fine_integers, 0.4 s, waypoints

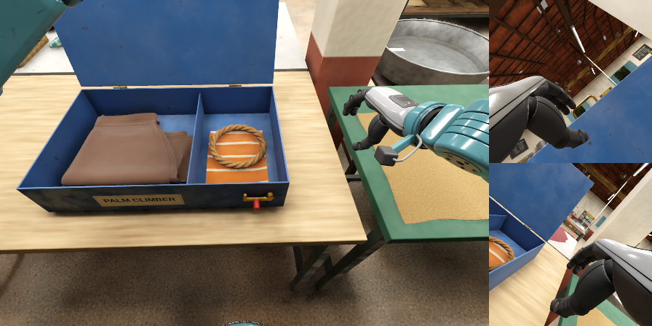R 498 -220 212, 36 13 -92, 93 8 37, 60, tips 15 9 124, 21 84 125, 4 84 125. L 708 196 462, 85 2 -53, -53 -1 -85, 42, tips 15 -19 125, 21 -76 126, 4 -75 125. Base. Head 0 52. Camera 146 0 547, 61 0 -79, 0 -100 0
49781,-21985,21200,19520,21662,5144,6019,1497,908,12414,2109,8406,12517,415,8448,12536,70833,19609,46161,-16201,15872,-8801,4183,1480,-1852,12460,2132,-7560,12579,389,-7509,12495,0,0,0,3,9093

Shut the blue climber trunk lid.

49820,-21924,21165,19495,21754,5228,6033,1503,907,12415,2104,8404,12514,419,8468,12538,72881,20303,48536,-15721,15403,-9266,4135,1493,-1861,12462,2136,-7554,12581,393,-7515,12491,14,16,-3,3,9090
